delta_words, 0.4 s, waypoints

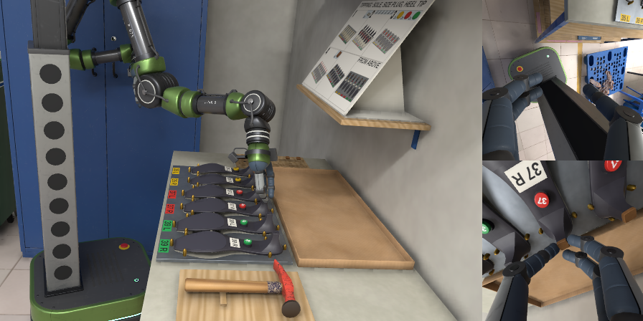R 108 455 1025, 26 96 8, 23 -14 96, 7, tips 0 -13 145, 12 15 147, -12 6 145. L -361 359 1601, 15 91 -39, -4 -39 -92, 58, tips 0 39 146, 12 -37 147, -12 -37 147. Base. Camera 1321, 3 33 94, 100 -9 0

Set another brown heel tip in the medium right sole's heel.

R down 1 open 14t500494500i500504500m500511501 L right 0 close 1t500500500i500499500m500500500 B500500500
